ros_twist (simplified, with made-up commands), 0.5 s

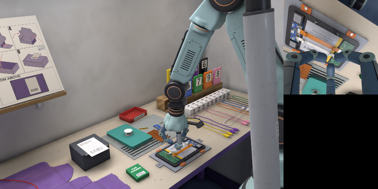R 319 27 858, 9 -8 -99, 8 99 -7, 18, tips 0 -17 132, 15 8 133, -14 8 132. Base. Camera -255 700 1426, 69 -62 -37, -68 -73 -5

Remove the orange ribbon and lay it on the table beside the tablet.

twist: {linear: {x: -0.010, y: 0.006, z: -0.077}, angular: {x: -0.01, y: 0.00, z: 0.09}}
gripper: {position: 0.018}
thumb: {thumb_x: 0.000, thumb_y: 0.000, thumb_z: 0.000}
index: {index_x: 0.000, index_y: 0.000, index_z: 0.000}
middle: {middle_x: 0.000, middle_y: 0.000, middle_z: 0.000}
cmd_vel: {linear: {x: 0.000, y: 0.000}, angular: {z: 0.000}}
